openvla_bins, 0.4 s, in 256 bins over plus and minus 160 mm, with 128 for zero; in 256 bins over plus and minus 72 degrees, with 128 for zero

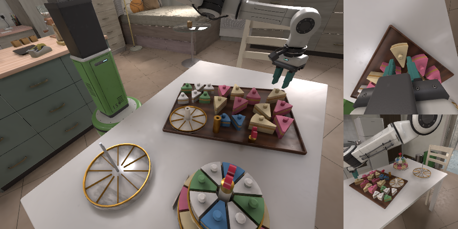R 458 -134 667, 10 74 66, 49 54 -68, 34. Base. Camera 484, -10 -74 -66

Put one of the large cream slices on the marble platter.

131 141 140 128 128 128 91 128 128 128
